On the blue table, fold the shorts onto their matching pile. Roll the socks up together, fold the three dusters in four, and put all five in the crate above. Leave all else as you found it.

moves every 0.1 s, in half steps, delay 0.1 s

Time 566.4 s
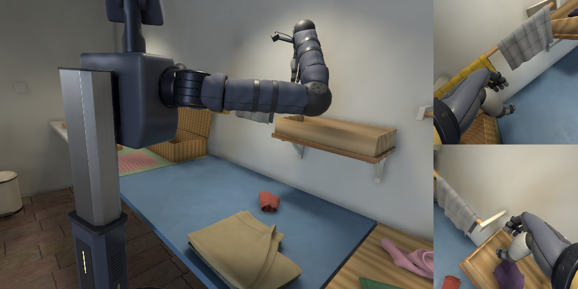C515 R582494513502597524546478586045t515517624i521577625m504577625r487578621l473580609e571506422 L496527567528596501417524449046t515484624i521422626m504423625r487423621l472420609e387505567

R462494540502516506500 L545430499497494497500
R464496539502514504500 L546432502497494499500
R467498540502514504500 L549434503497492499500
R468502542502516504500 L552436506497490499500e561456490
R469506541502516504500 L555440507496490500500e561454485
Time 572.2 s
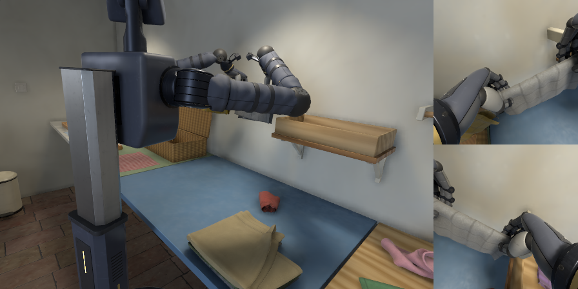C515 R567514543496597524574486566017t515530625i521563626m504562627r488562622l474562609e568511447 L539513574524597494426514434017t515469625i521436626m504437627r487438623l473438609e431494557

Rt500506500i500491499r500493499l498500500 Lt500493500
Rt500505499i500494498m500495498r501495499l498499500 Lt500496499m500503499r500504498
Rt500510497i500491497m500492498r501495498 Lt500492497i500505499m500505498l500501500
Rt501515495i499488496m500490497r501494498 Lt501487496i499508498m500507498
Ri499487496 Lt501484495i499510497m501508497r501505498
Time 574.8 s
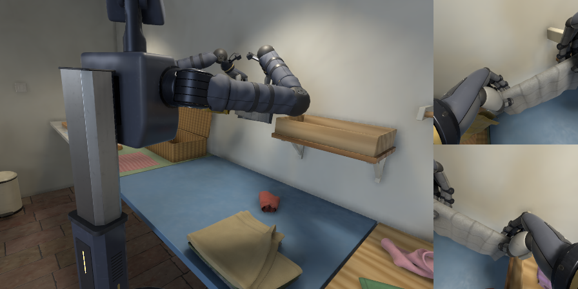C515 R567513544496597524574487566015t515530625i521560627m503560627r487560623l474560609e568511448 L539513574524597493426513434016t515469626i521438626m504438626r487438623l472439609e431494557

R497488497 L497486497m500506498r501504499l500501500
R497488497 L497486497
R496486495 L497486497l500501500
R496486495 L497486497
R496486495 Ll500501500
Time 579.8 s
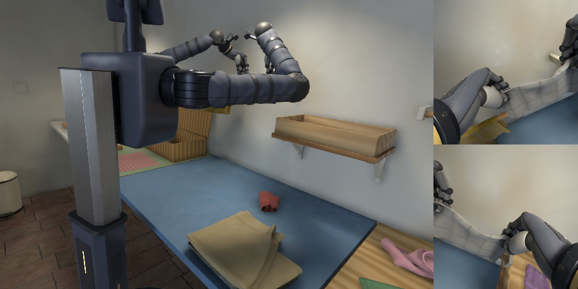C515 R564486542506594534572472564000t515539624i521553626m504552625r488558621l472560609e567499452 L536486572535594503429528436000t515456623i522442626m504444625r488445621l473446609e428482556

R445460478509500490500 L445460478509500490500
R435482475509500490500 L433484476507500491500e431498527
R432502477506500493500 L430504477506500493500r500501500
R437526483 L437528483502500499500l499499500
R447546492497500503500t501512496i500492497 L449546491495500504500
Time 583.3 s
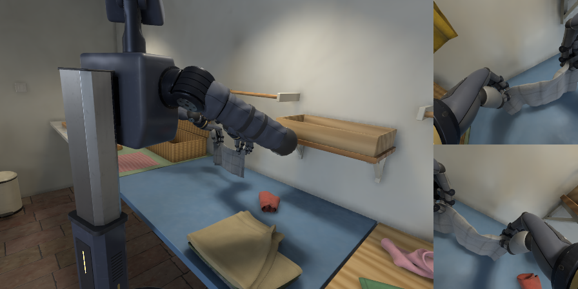C515 R538586541501596529573480565000t515539624i521553626m504552625r488558621l472560609e560543440 L510586572529596498427521435000t515456623i522442626m504444625r488450621l472446609e398535562

L500506500
Lr500499500
hold
hold
Lr500501500
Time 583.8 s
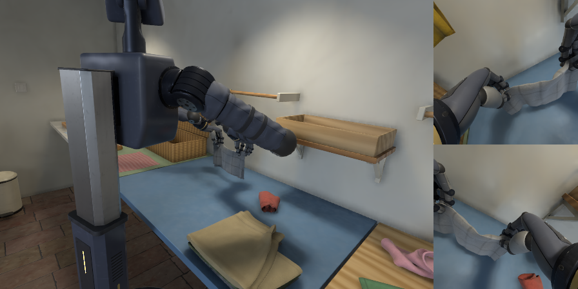C515 R538587541501596529573479565000t515539624i521553626m504552625r488558621l472560609e560544440 L510587572529596498427521435000t515456623i522442626m504444625r488450621l472446609e398535562

hold
hold
Lr500499500
hold
Lr500499500
Lr500501500
hold
hold
Lr500499500
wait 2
Lr500501500
R500502500 L500502500
R502506499 L501506502
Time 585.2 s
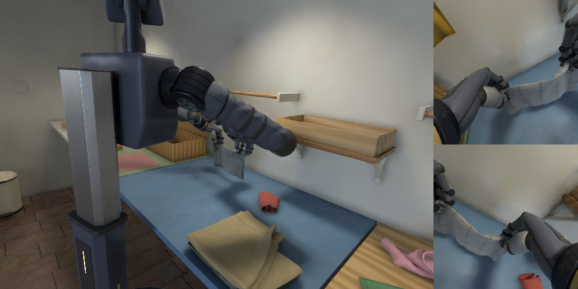C515 R538587541501596529573479565000t515539624i521553626m504552625r488558621l472560609e560544440 L510587572529596498427521435000t515456623i522442626m504444625r488450621l472446609e398535562

R503510501 L502510504502500499500r500499500
R503514503502500499500 L502514504
R503518503501500497500 L502518504
R505524502501500497500 L502522506501500497500r500501500
R503528503503500497500e497506499 L502528506503500497500e502514495
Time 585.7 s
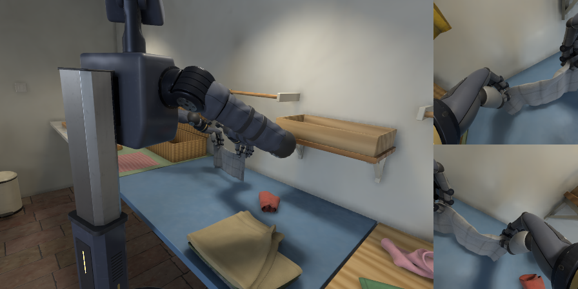C515 R539591542502595530573478565000t515539624i521553626m504552625r488558621l472560609e559546440 L511591573530595499427522435000t515456623i522442626m504444625r488450621l472446609e399538560

R502532499503500497500 L499532503503500497500
R496532495503500497500 L495534498503500497500r500499500
R489534489505500496500 L490534491505498496500
R483530485505500496500 L482530484504498494500
R476526480503500497500 L476524480503500497500r500501500
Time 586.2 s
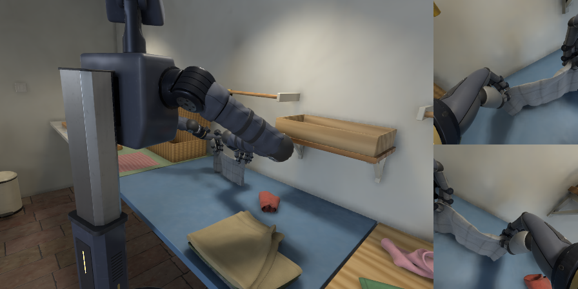C515 R538600541505594533572474564000t515539624i521553626m504552625r488558621l472560609e557550438 L510600572533594502429527435000t515456623i522442626m504444625r488450621l472446609e396545557

R473518477503500497500 L474520479503500497500
R472514475 L473516477
R472514475 L472514475r500499500
R472514475e494508492 L474512474e474508494
R472516475e495508493 L472516475e475508493
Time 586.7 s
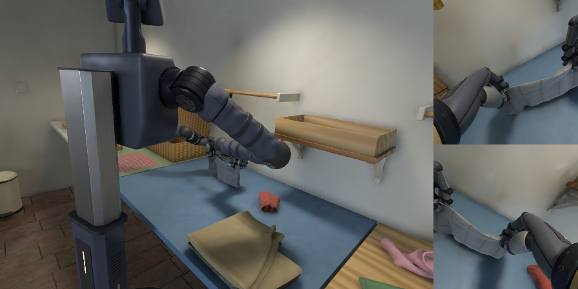C515 R531605534507594534571471564000t515539624i521553626m504552625r488558621l472560609e555554435 L503605566535593503429529436000t515456623i522442626m504444625r488450621l472446609e388550554

R473516477e492512492 L473518477r500501500e475512491
R473518477e490514491 L473520477e476512489
R475520478e490512491 L475518476
R475522478e490512491 L475520476r500499500
R475522478499500503500e491514493 L475524478499502503500
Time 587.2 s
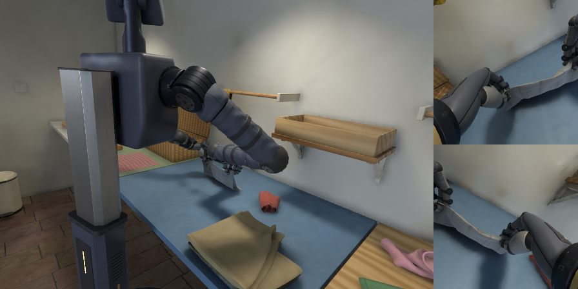C515 R524610528507594534571471564000t515539624i521553626m504552625r488558621l472560609e552557433 L495610559535593503429529436000t515456623i522442626m504444625r488451621l472446609e382553551

R476524480e491514493 L477524481497500503500
R477526481497500503500 L479526481r500501500
R479526481 L478526479497500503500
R478526479496500502500 L478526479
R479526481 L479526481499500503500r500499500
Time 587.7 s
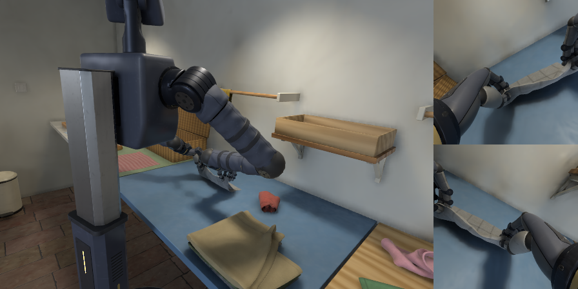C515 R517617522505594533572474564000t515539624i521553626m504552625r488558621l472560609e549561431 L489617553533594501428526435000t515456623i522442626m504444625r488451621l472446609e378556548

R480526483499500503500 L480526483497500503500
R480524484497500503500 L483524485
R483524485497500503500 L485524485496500502500r500501500
R486522488 L486522488
R489518489499500503500 L487520490499500503500l500501500
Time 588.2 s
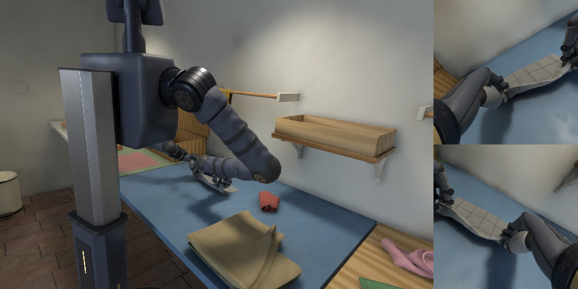C515 R512623518503595531573477565000t515539624i521553626m504552625r488558621l472560609e546564429 L484623549531595499428523435000t516454622i522442626m504445625r488450621l472446609e375559545

R492516490e498502501 L490516491
R493514494498500501500 L495514493r500499500
R494512496498500501500 L496512495498500501500
R496510495 L497508497l500499500
L497506497r500501500
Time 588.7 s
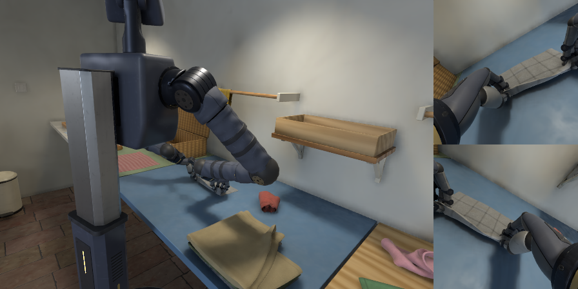C515 R510628516501596529573479565000t515539624i521553626m504552625r488558621l472560609e545565429 L482628547530595498428521434000t516454622i522442626m504445625r488450621l472447609e374560543

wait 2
Lr500499500l500501500
R500500500
Rt501508497i499495498m500499499r500501500l500501500 L500498500t501487494i499509496m500503498r500497500l500499500
Rt500498499i500505500m500508500r500507501l500507500 Lt500501499i499500498m500495499r500491501l499491501
R497498499t500487500i500516500m500514500r500510500l500512500 L497498499t499518502i499489500m500488500r499480501l499482500
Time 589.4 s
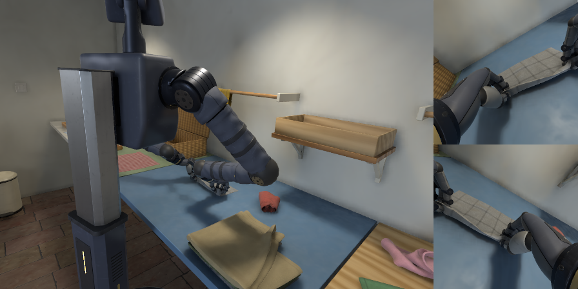C515 R510628516501596529573479565000t515539624i521553626m504553625r488560621l472561609e545565429 L482628547530595498428521434000t516454622i522442625m504444624r488447621l472445610e374560543

R497496499t500483500i500517500m500516500r500510500l500512500 L497496499t499525502i499486500m500487500r500484500l500482500
R497496499t500484501i500515500m500513500r500509500l500509500 Lt500524502i500487501m500487501
R499496498t500492500m500509500 L499496498t500512501r500493500l501493499
R499496498 L499496498i500498500e501492508
R499496498m500502500 L497496499e501492508
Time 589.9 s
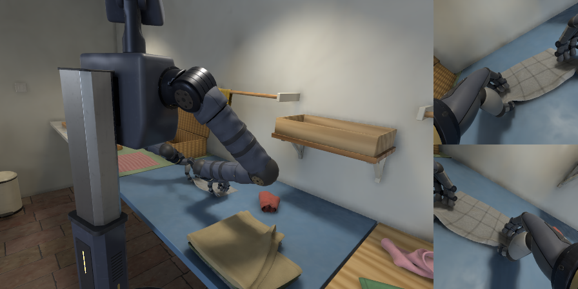C515 R509627515501596529573479565035t515522624i521572626m504572625r488572622l473575609e545565428 L481627546530595498428521434037t515480625i521427625m504428625r487428622l473425609e374560544

L497498499t500499500r500499500e499496503
R497498499 Le499498498
R497496499 L499498498
R499496498 L499494498
R499490498 L497488497
